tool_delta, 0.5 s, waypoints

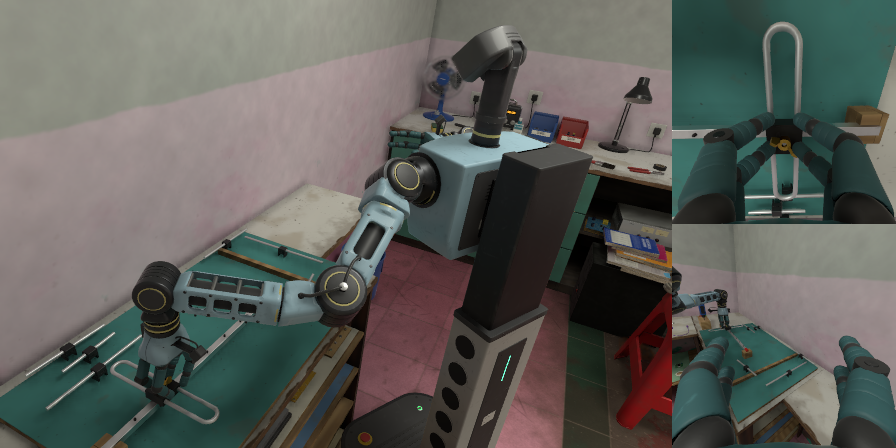R 239 435 1329, -92 7 -39, -40 -12 91, 112, tips 19 -66 131, 19 66 131, -19 66 131, -19 -66 131. L -254 703 637, 1 100 0, -46 0 -89, 18, tips 19 17 131, 19 -17 131, -19 -17 131, -19 18 131. Base. Camera 804, 4 47 88, 100 -9 0

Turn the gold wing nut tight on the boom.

R500500500 L487518500500500651499m500501500r500499500 B500500500
